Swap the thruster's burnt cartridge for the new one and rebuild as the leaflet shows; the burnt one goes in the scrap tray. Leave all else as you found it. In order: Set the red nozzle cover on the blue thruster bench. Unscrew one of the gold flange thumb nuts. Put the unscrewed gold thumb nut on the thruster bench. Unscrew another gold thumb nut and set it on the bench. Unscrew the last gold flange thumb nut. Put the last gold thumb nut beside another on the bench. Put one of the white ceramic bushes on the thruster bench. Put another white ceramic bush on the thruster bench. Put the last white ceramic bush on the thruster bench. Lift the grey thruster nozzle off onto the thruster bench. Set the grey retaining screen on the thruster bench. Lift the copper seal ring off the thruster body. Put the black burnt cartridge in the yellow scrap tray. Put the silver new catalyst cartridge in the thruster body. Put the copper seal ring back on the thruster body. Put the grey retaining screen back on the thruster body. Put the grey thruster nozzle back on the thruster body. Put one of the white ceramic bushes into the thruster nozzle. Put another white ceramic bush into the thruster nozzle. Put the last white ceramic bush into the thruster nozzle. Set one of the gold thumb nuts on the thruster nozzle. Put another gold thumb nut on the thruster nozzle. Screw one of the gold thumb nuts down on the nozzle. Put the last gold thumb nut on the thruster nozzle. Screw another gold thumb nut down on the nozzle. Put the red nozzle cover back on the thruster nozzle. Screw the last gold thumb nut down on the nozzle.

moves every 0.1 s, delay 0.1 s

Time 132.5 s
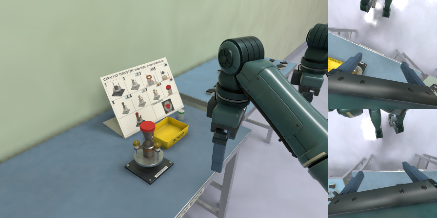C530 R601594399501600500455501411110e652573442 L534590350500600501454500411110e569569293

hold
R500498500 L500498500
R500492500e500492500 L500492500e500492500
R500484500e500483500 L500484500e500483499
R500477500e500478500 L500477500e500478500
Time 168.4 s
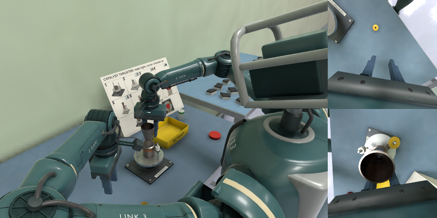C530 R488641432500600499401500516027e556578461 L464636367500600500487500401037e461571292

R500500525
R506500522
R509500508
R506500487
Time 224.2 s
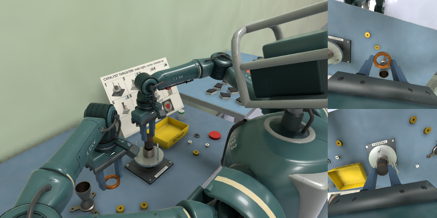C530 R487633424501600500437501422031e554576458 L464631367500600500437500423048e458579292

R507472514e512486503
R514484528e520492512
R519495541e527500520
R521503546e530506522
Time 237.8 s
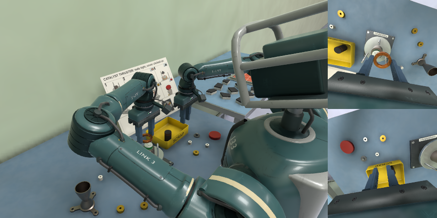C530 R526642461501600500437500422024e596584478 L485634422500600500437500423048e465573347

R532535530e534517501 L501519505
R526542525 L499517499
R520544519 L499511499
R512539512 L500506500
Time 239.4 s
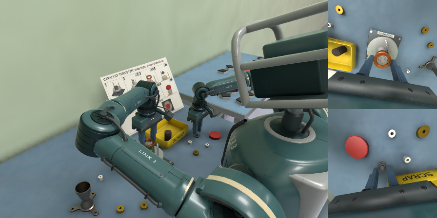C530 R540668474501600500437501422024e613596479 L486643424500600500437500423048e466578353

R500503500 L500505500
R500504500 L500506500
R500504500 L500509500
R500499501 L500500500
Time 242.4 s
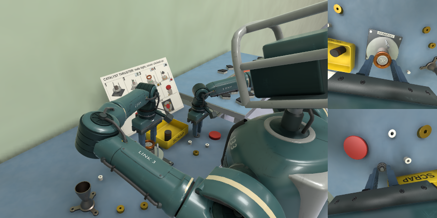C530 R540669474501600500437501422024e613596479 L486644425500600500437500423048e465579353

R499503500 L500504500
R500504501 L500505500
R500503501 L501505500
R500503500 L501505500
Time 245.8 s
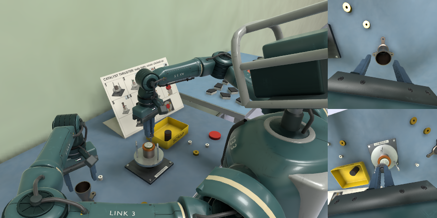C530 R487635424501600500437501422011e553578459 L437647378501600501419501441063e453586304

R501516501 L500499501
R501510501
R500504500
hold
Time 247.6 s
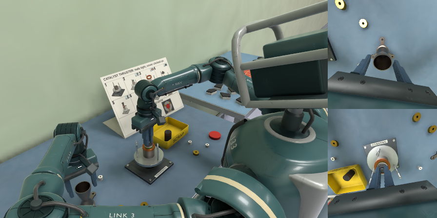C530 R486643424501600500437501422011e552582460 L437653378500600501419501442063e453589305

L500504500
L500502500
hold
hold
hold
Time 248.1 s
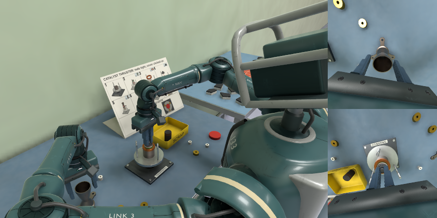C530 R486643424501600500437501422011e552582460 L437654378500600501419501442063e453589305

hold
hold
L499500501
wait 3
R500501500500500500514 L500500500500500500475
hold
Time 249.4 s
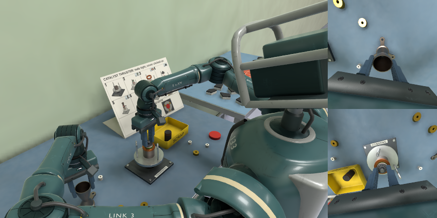C530 R486644424501600500437501422025e552582460 L437654378500600501419501441047e453589305

R500478500 L501484500
R509473504e510484503 L504471503e502486502
R525479511e523486513 L508459508e503480506
R539491518e536494523 L514454514
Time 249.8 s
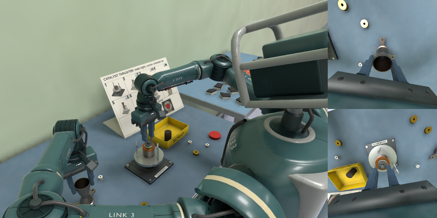C530 R489636425501600500437501422025e557577462 L438646379500600501419501441047e454584305

R547498522e544498526 L520455519
R550503524500500500503e548500525 L525461523
R550506524 L529466527
R549509523 L532472530
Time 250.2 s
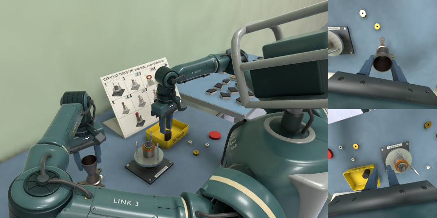C530 R506635433500600500437500422028e572577470 L445630386500600501419501441047e455578311

R549512523 L534477532
R548516523 L535481533
R547520523 L537484535e512485536
R545525521 L537488535
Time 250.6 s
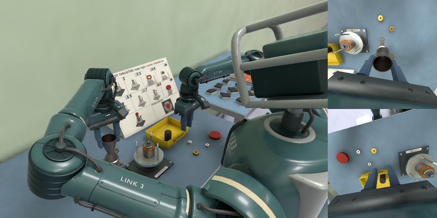C530 R526639443500600500437500422028e593582477 L459620399500600501419501441047e458572324

R541530519500500499500 L537492535
R536537517e541518499 L538494535500500500500
R528543514 L537498535
R519543510 L532502531
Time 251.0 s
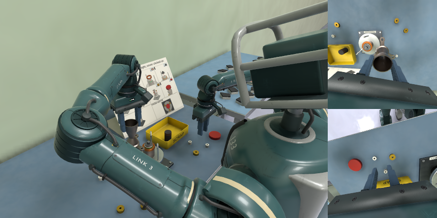C530 R544652451501600500437500422028e613590479 L475616414500600500419501441047e464568340

R510536505 L524506523
R503523501 L514506513
R500510500 L506503505
hold
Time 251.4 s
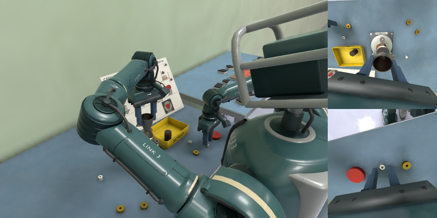C530 R549667454501600500437500422028e618596478 L486618425500600500419500441047e469568351

hold
hold
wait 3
R500501500 L500502500
L500504500
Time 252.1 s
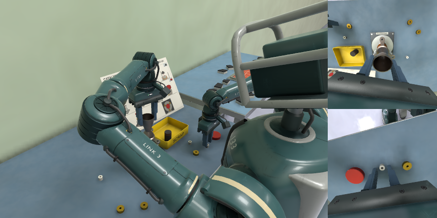C530 R549667454501600500437501422028e618596478 L486618425500600501419501441047e469568351

R500502500 L499505500
R500502500 L499505500
R500502500 L500505500
R500502500 L500505500
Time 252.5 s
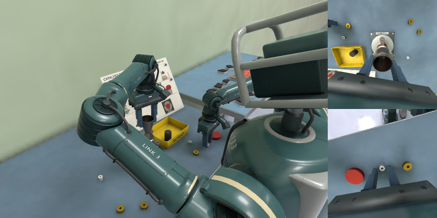C530 R549668454501600500437501422028e618597478 L486621425501600501419501441047e469569351

R500502500 L500505500
R500502500 L500506500
R500502500 L500505500
R500502500 L500505500
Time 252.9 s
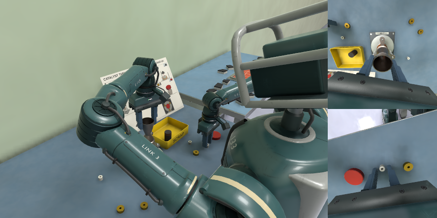C530 R549669454501600500437501422028e618597478 L486623425501600500419501441047e468571351

R500502500 L500505500e501498500
R500502500 L500505500
L501504500
R500502500 L500505500
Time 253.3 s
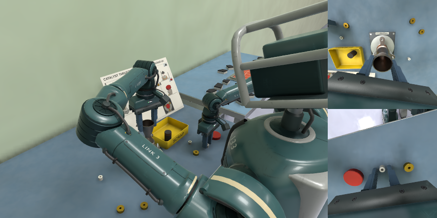C530 R549670454501600500437500422028e618597478 L486625425500600500419501441047e468570351

R500502500 L500505500
R500502500 L500505499
R500502500 L500505499
L500505500
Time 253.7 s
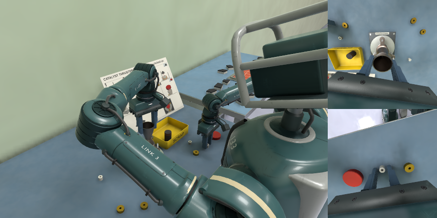C530 R549671454501600500437500422028e618598478 L486628425501600501419501441047e468571351

L500503500
hold
hold
L500500500
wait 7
R500500500500500500482 L500500500500500500516
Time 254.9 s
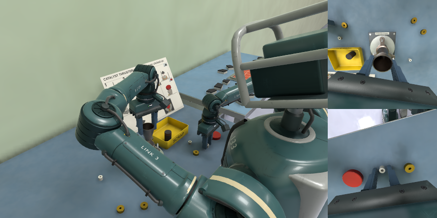C530 R549671454501600500437501422028e618598478 L486628425501600501419501441047e468572351

hold
hold
hold
L500497500
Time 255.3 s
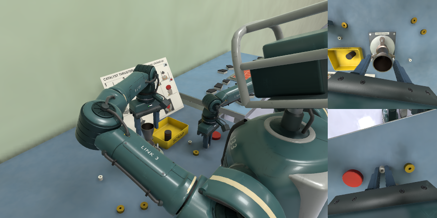C530 R549671454501600500437501422015e618598478 L486628425501600501419501441063e468572351

R500501500500500500494 L500485500
L499475499
L495479498
L489489496
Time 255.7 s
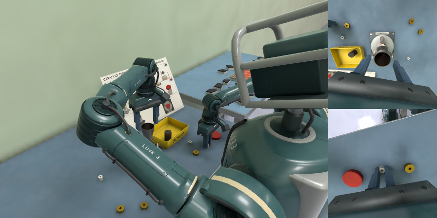C530 R549671454501600500437500422015e618598478 L485621424500600501419501441063e468569351

L482494493
L478497491
L477501491
L477503491500499500500
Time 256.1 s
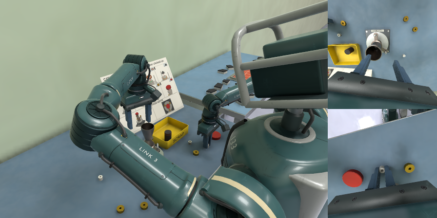C530 R549671454501600500437501422015e618598478 L477620421501600501419501441063e466570346

L477505491500493500500
R500498500 L477506491500487500500
R499488498 L478508491500483500500
R496475496 L477508491500481501465e496500490
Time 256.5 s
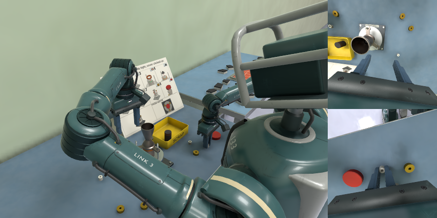C530 R549669454501600500437501422015e618597478 L467622417501600501429501429063e463571342

R488463489 L478510491500480501500e496500491
R480456483 L479511492500480500500
R473458477 L480513492500480500500
R468464473 L481514492500480500500
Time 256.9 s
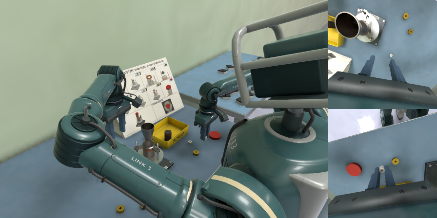C530 R541652447501600500437501422015e609590479 L458627413500600501453501412033e461573338

R465469471e452478497 L482515493500480500500
R462472469e449477493 L482517494500480500500
R459476468e448480489 L484518494500480500500
R458479469e448484485 L485519494500480500500
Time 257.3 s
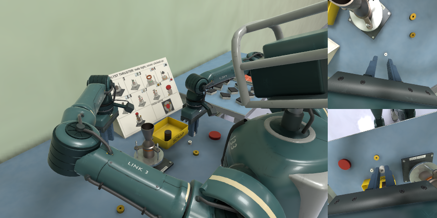C530 R525641435501600500437501422015e587581476 L451634411500600500481500402028e459575336

R457482469e450486482 L486520494500480500500
R456484469e451488478 L487521495500480500500
R454488471e452492475 L490522496500480500500
R455491474e457494474 L491523496500480501500
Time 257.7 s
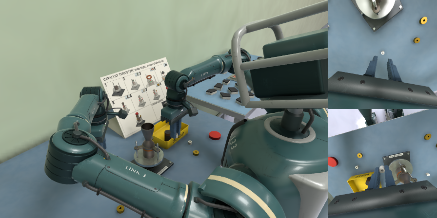C530 R507634422501600500437501422015e566576467 L446643408500600500510500401028e457579334

R464500482 L492523497500480501500
R475506491 L493524497500481500500
R487506498 L494524498500480500500
L495524498500480500500
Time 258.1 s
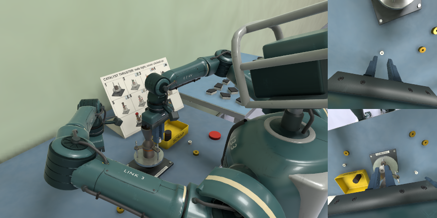C530 R495635416501600500437501422015e556576460 L443653407500600500538500408028e456583335

L496524499500480500500
L497523500501481500500
L498521500501480501500
L499517499500481501500e500504503
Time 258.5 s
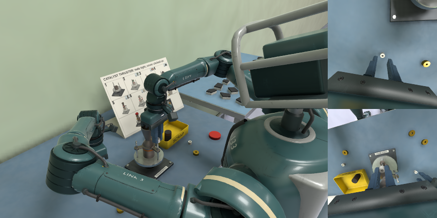C530 R495635416501600500437501422015e556577461 L441661407500600500560500420028e456586335

L501512500500483500500e501501504
L501508500500486500500
L500504500500492500500
R500500500
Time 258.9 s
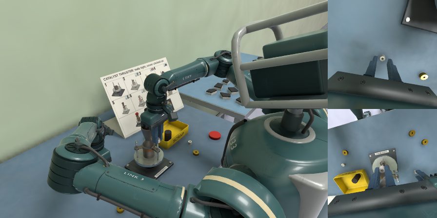C530 R495635416501600500437501422015e556577461 L441666406499600500578500437028e456588336

hold
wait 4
R500501500
R500503500 L500501500
R500504500
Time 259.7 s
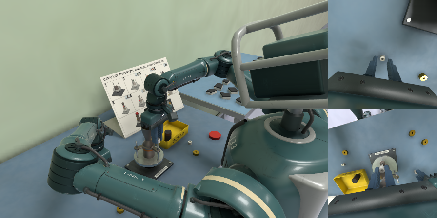C530 R495635417501600500437501422015e556577461 L441666407500600500577500437028e456588336

R500505500 L500502500
R500506500 L500503500
R500506500 L500503500
R500506500 L500502500
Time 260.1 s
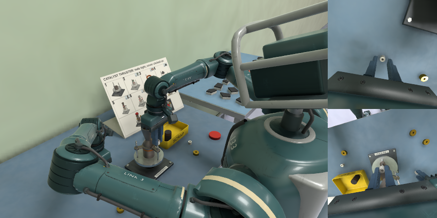C530 R495637417501600500437501422014e556578461 L441667407500600500577500437028e456588337

R500506500500500499504 L500502500
R500506500 L500502500
R500506500 L500503500
R500506500
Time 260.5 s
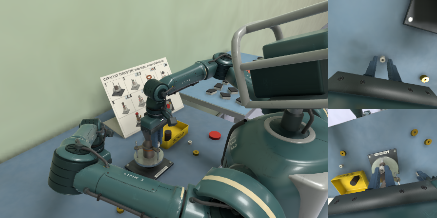C530 R495640417501600500437501422014e555579461 L441668407500600500577500437028e456589337

R501505500 L500502500
R501505500 L500502500
R500506500 L500503499
R500506500 L500503499
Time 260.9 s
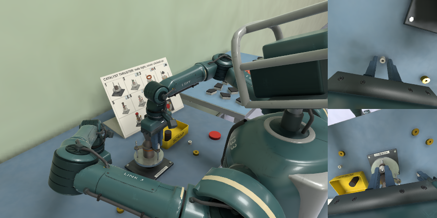C530 R495642417501600500437501422014e555580461 L441669407499600500577500437028e456589337

R500506500 L500502500
R500505500 L500502500
hold
hold
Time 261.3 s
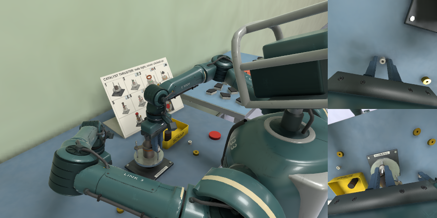C530 R495644417501600500437501422014e555581461 L441670406500600500577500437028e456590337

R500501500500500500514 L500500500500500500481
hold
hold
hold
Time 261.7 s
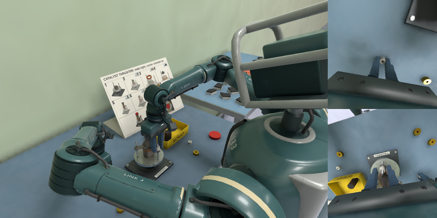C530 R495644417501600500437501422028e555581461 L441670406500600500577500437014e456590337

R500499500
R501490499
R503476498 L500499500500500500495
R508472500 L501492500500503500500
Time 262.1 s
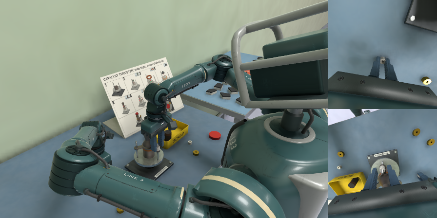C530 R496640416501600500437501422028e556579461 L441670406500600500577500437014e456590337

R515480505 L502481501500507500500
R521492513 L505467503500510500500
R524501522 L511455505500513500500
R525506527499504500500e531502519 L519449507500515500500
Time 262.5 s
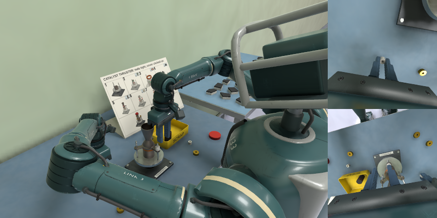C530 R502635420501600500437501422028e561577464 L443660407499600500570501429014e456586336

R525509528499511500500 L526451510500516500500
R523510527500517500500 L532457513499515500500
R521512528500519500500 L538463515499515500500
R521513529500519500500 L543469517500515499500e513481515
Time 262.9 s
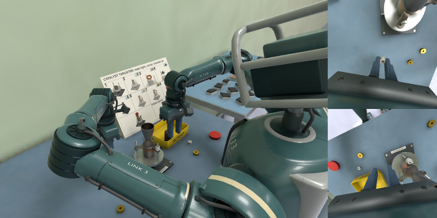C530 R513639433501600499422500437028e577579473 L457639413499600500550501413014e460575338

R521514529500519500500 L547476519500515499500
R520516528500519499500 L542487517500511500500
R518517527500518499500 L531501512500505500500
R517519527500518500500e526509506 L518506507
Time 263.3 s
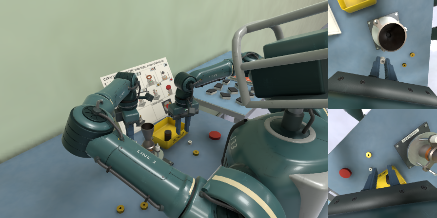C530 R522646445501600499408501461028e589584477 L474633419499600500536501407014e465570345

R516521526500518500500e525508505 L507504503
R516524524500519500500
R514527522500519500500
R511529518500518500500
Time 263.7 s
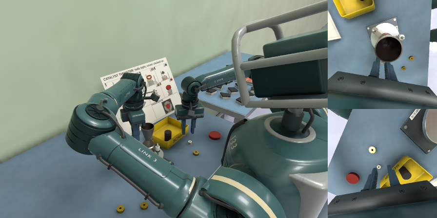C530 R528656455501600499401500487028e599588479 L475634420500600500536501407014e465570346

R508530514500518500500
R505526508501517500500
R503520504501515500500
R500511501500510500500
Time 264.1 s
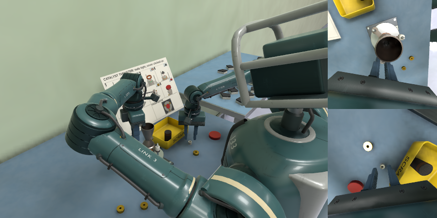C530 R531666459501600499401501512028e601593480 L475634420500600500536501407014e465570346

hold
R500500500500501500500
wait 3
R500501500 L501501500
L501502500
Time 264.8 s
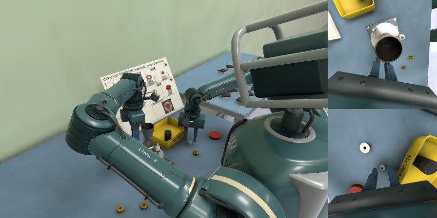C530 R531667459501600499401501516028e601594480 L475634420500600500536501407014e465570346

R500502500 L501504500
R499503500 L500505500
R499503500 L500506500
R500502500 L500506500
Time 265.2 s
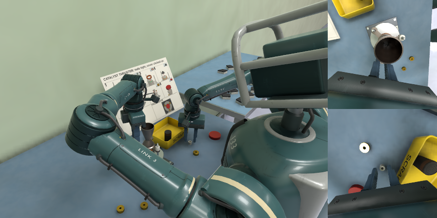C530 R531668459501600499401501516028e600594480 L476635420500600500536500407014e465571346

R500502500 L501507500
R500503500 L501507501
L501506501
R501502500 L501505500
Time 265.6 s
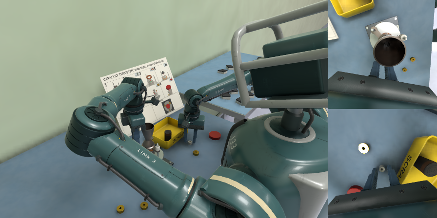C530 R531669459501600499401501516028e600594480 L475638420499600500536500407014e464572347

R501502501 L501505500
R500503501 L501506500
R500502500 L501506501
R500502500 L501506501
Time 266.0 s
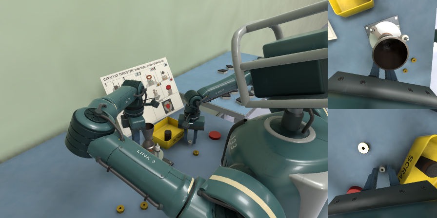C530 R531670459501600499401501516028e600595480 L475640420499600500536501407014e464573347

R500502500 L501506501
R500502500 L501506500
R500502500 L501505500
hold
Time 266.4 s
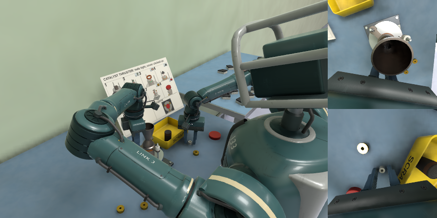C530 R531671459501600499401501516028e600595480 L475643420500600500536501407014e464575347

hold
L500500500
hold
hold
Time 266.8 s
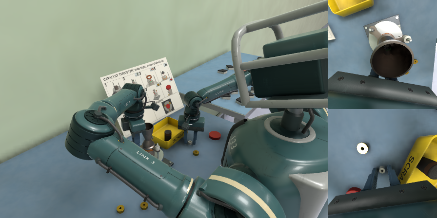C530 R531671459501600499401501516028e600595480 L475643420500600500536501407014e464575347

hold
hold
hold
hold
hold
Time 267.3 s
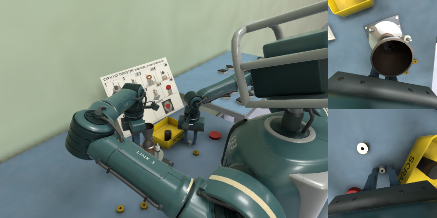C530 R531671459501600499401501516028e600595480 L475643420500600500536501407014e464575347

hold
R500500500500500500481 L500500500500500500514
hold
hold
hold
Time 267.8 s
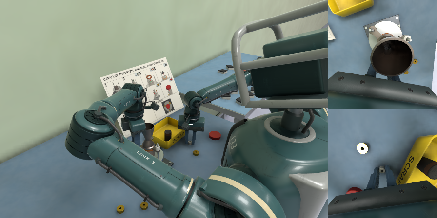C530 R531671459501600499401501516015e600595480 L475643420500600500536500407028e464575347

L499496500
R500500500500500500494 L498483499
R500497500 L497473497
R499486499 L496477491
